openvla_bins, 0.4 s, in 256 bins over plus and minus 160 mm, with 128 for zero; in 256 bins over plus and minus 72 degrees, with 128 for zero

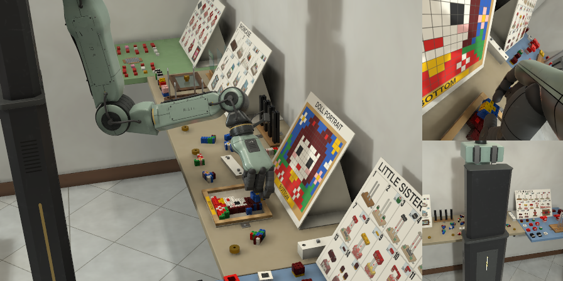R 124 147 1756, -4 92 38, 42 36 -83, 14, tips 22 33 129, 23 78 131, 8 54 76, -13 52 67. Base. Camera 940, -5 -90 -43

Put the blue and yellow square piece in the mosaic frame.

129 142 117 129 145 136 0 128 128 128 128 128 128 128 128 128 128 128 128 128 128 128
